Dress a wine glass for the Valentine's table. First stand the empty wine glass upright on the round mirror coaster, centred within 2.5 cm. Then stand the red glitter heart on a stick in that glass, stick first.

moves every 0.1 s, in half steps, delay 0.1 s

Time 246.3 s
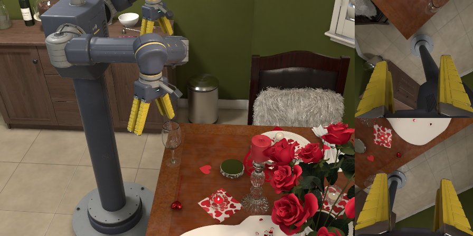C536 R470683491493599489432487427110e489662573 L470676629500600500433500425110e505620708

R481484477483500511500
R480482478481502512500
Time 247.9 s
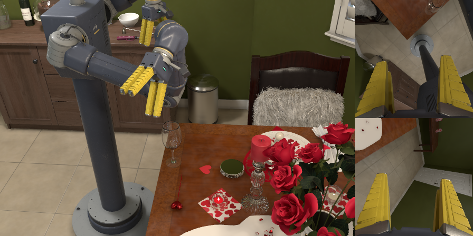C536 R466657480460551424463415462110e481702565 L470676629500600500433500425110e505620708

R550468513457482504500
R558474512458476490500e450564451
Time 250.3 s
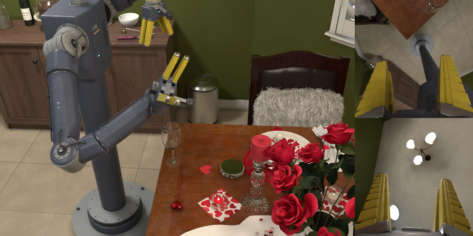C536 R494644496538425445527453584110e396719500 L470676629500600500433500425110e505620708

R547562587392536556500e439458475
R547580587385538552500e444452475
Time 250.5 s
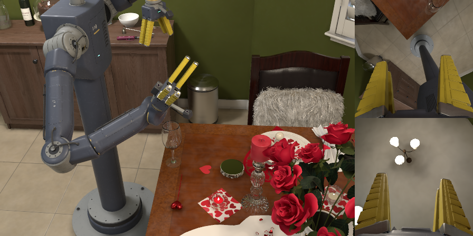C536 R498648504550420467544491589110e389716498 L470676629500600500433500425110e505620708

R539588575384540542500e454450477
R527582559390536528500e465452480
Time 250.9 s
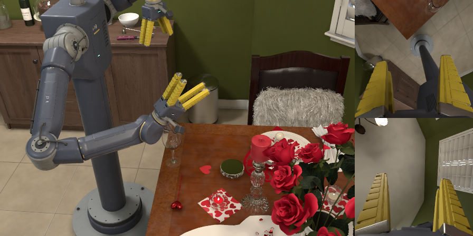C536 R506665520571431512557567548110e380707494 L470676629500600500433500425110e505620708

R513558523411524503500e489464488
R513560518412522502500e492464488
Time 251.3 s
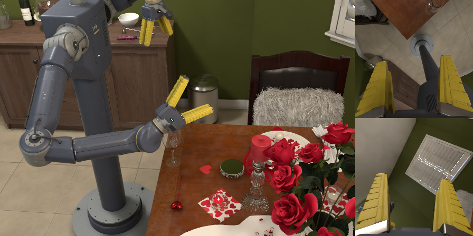C536 R509678525579451538557581486110e378701491 L470676629500600500433500425110e505620708

R520584492412524516500e488452487
R518572484428524523500e486452488
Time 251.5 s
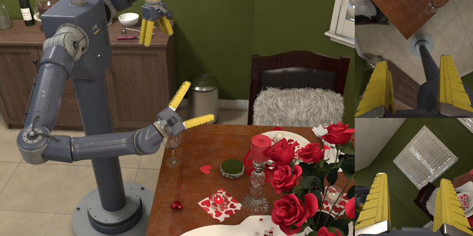C536 R511687526583467545553572455110e377697490 L470676629500600500433500425110e505620708

R512554478447524525500
R507542478461524525500
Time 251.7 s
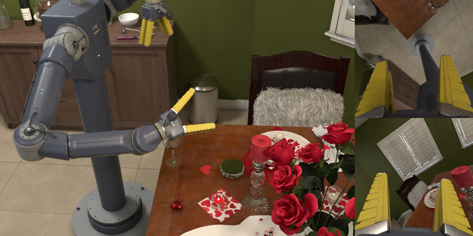C536 R513694524589485544544560433110e376693489 L470676629500600500433500425110e505620708

R501534477469524523500
R497528476475524523500
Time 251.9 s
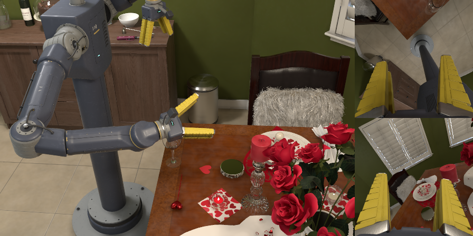C536 R514699522593499537532552421110e374688488 L470676629500600500433500425110e505620708

R493528474479524522500
R490522471481524520500
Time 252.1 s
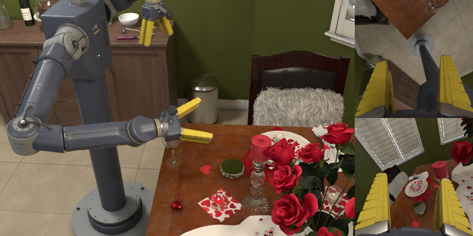C536 R514702519595510529521546414110e373685488 L470676629500600500433500425110e505620708

R486518470484524521500
R483514467488526519500e493466495
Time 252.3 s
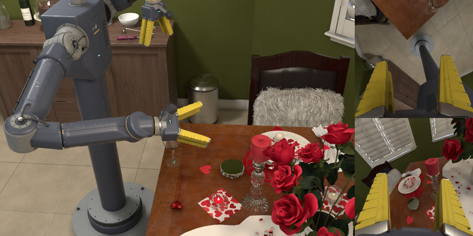C536 R513705516596518519510541410110e372683487 L470676629500600500433500425110e505620708

R482512465494528520500e494470497
R482510462499530517500e496476498
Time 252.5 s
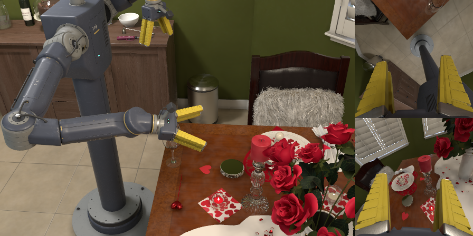C536 R511706513596526510499537407110e371679487 L470676629500600500433500425110e505620708

R480510464504530516500
R477508464509532516500
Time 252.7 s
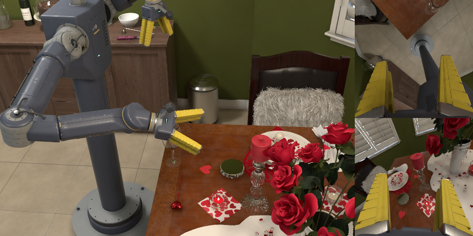C536 R509707509595532499487536408110e371676487 L470676629500600500433500425110e505620708

R476508465514532515500
R476508468518534513500
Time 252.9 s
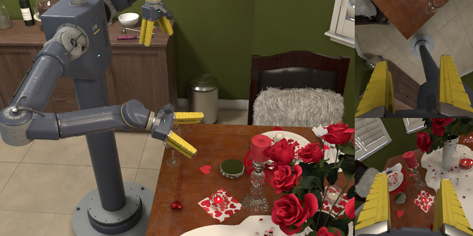C536 R507708505592537490475538411110e370675487 L470676629500600500433500425110e505620708

R474512469521534514500e504490499
R474512472524534514500e504490499
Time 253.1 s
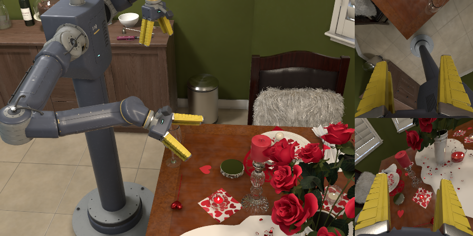C536 R504709502589542481463542417110e370674487 L470676629500600500433500425110e505620708

R474508475524534511500e504492499
R474512481524534511500e506498500
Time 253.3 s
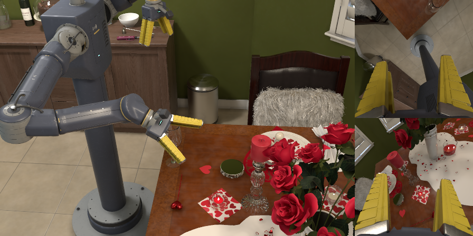C536 R501710499584548475451547426110e370673487 L470676629500600500433500425110e505620708

R474510483522532509500e506498500
R474510486519530509500e506498500
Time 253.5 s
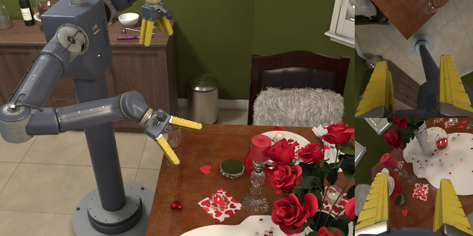C536 R499711496579553469441551437110e371672486 L470676629500600500433500425110e505620708

R472508488518528508500
R472508490515526508500
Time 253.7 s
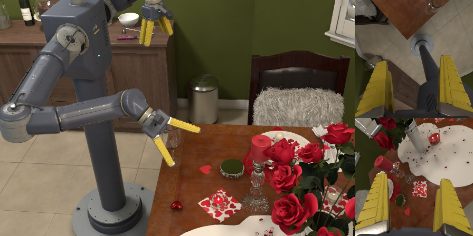C536 R496712495574558465433553448110e371672486 L470676629500600500433500425110e505620708

R473508492515524508500
R475506493514524506500
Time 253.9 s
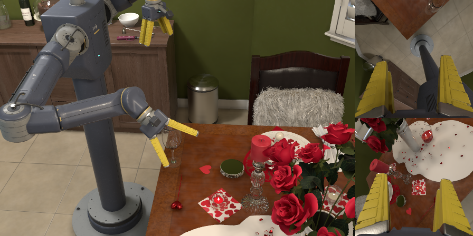C536 R493713494569562462427555458110e371672486 L470676629500600500433500425110e505620708

R476504495512522508500
R476502495510520507500
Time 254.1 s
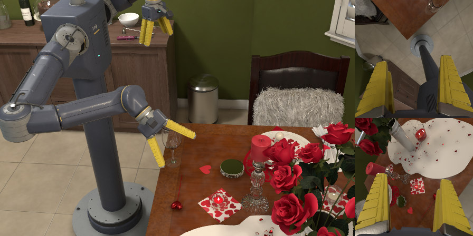C536 R490714493564566460423555467110e372672486 L470676629500600500433500425110e505620708

R478502496508518506500e504492499
R478502496508518506500
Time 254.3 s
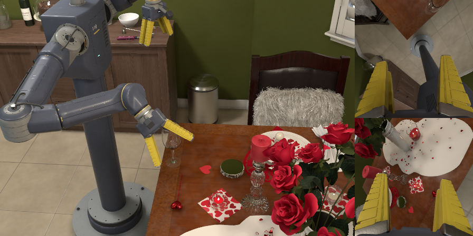C536 R487714493558569457419554477110e372671486 L470676629500600500433500425110e505620708

R479500495507516505500
R482504498507514505500
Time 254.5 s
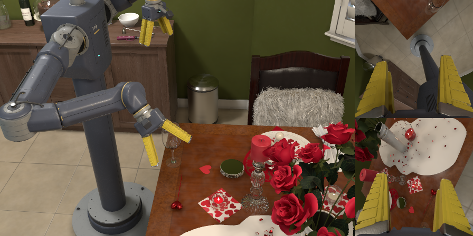C536 R485714492555571456417553482110e372671486 L470676629500600500433500425110e505620708

R483502496505514506500
R486500499504512504500
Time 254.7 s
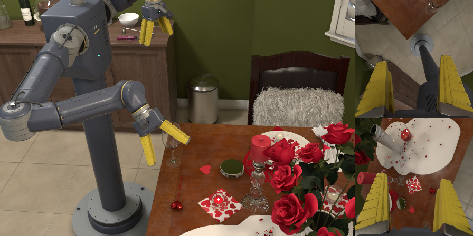C536 R483715492552573455416553488110e372671486 L470676629500600500433500425110e505620708

R486500499503510503500
R487500498503508503500
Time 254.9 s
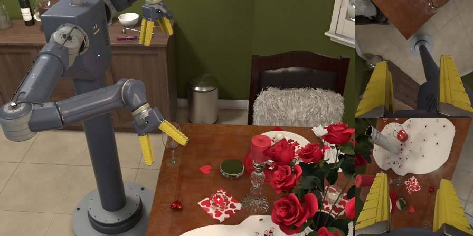C536 R482715492549574454415551492110e373671486 L470676629500600500433500425110e505620708

R490498498503508503500
R493498498503506503500
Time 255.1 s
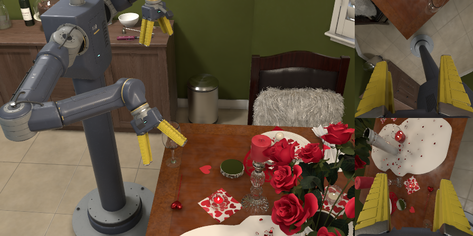C536 R480715492547575454414551496110e373671486 L470676629500600500433500425110e505620708

R493500501501504501500
hold
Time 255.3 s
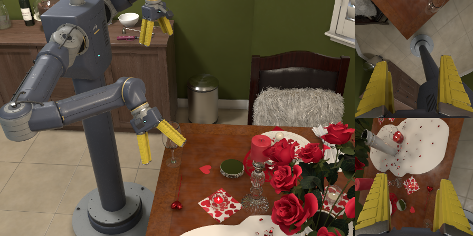C536 R479714492545576453413550498110e373671486 L470676629500600500433500425110e505620708

R497500500500502500500
R500500500
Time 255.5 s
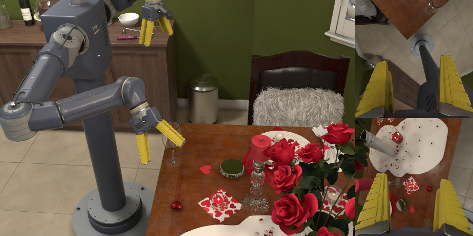C536 R479714492544576453413550499110e373671486 L470676629500600500433500425110e505620708

hold
hold
